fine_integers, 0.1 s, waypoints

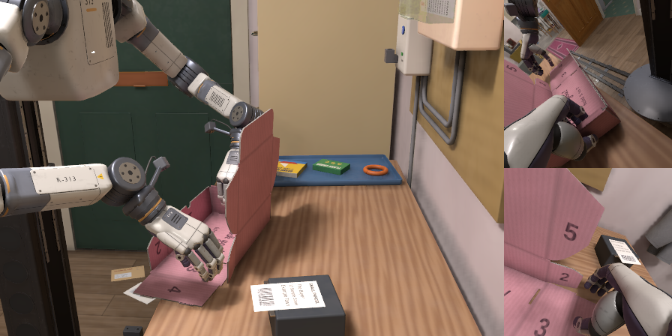R 366 -223 825, 14 24 -96, 95 -32 6, 50, tips 15 14 125, 21 79 125, 4 79 125, -12 80 122, -28 82 110. L 378 116 805, 3 6 -100, 29 96 7, 3, tips 17 -37 123, 21 -55 124, 5 -55 123, -12 -54 121, -27 -56 109. Base. Camera 564 -1086 1331, -10 94 -34, 99 10 -2
36628,-22318,82512,-24287,-17656,-3894,4964,1489,1449,12470,2095,7914,12529,416,7911,12524,-1226,7980,12154,-2781,8164,10969,37777,11636,80526,4542,30819,1073,325,1658,-3722,12349,2137,-5544,12369,485,-5550,12274,-1247,-5442,12104,-2734,-5557,10865,0,0,0

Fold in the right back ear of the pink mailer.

39909,-21467,81315,-24307,-17661,-3888,5001,1495,1426,12469,2092,7941,12528,419,7922,12523,-1220,7915,12157,-2779,8099,10965,37708,11653,79991,4497,30871,989,0,1954,-6917,10791,1942,-3384,11196,452,-4840,11903,-1182,-4969,11912,-2750,-5643,10867,-3,32,1
